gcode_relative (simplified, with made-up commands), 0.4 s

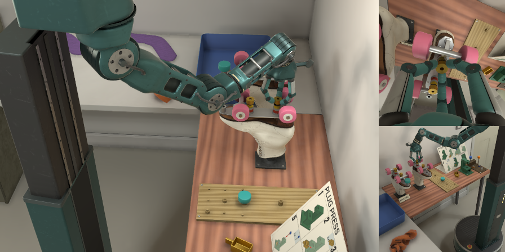R 446 440 286, 0 0 -100, -9 -100 0, 21, tips 0 -19 152, 16 9 152, -17 10 152. Base. Camera 466 -884 1261, -18 75 -64, 98 22 -2

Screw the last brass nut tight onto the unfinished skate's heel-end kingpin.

G91 G1 X-0.2 Y-0.5 Z0.1 A-0.1 B0.0 C15.9 S26.2
M100 (thumb) 0.0 -7.9 2.3
M100 (index) 9.6 5.7 3.6
M100 (middle) -8.7 5.7 3.0
